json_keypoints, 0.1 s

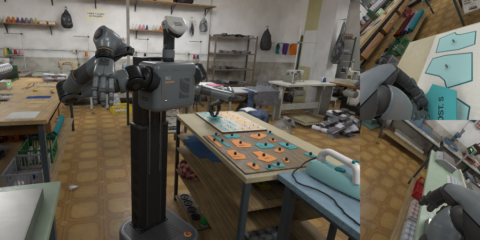R 331 -490 399, 0 0 -100, 82 -57 0, 96, tips 17 -13 122, 29 106 123, 6 107 125, -18 107 121. L -150 657 58, 0 0 -100, 94 34 0, 4, tips 17 -37 123, 25 -58 125, 6 -56 124, -13 -42 59. Base. Camera 1131 -904 583, -70 65 -28, 67 74 4
{"right": {"points": [330.8, -490.8, 518.6, 283.3, -457.3, 398.7, 378.4, -523.6, 398.5], "thumb": [16.8, -12.7, 121.9], "index": [29.1, 106.0, 123.5], "middle": [5.6, 107.0, 124.6], "ring": [-18.0, 106.8, 121.1]}, "left": {"points": [-150.8, 657.3, 178.2, -139.0, 660.9, 58.3, -161.5, 652.7, 58.2], "thumb": [16.9, -36.6, 123.3], "index": [24.5, -58.4, 124.5], "middle": [5.6, -55.8, 124.2], "ring": [-13.5, -42.4, 58.6]}, "base": [0.0, 0.0, 0.000]}

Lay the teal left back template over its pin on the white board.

{"right": {"points": [331.0, -490.6, 518.7, 283.5, -457.1, 398.8, 378.7, -523.5, 398.7]}, "left": {"points": [-148.5, 658.1, 178.1, -139.5, 660.1, 58.1, -158.5, 653.9, 58.2], "thumb": [17.0, -41.7, 122.0], "index": [24.6, -54.8, 123.5], "middle": [5.6, -54.5, 123.5], "ring": [-13.5, -42.4, 58.2]}}
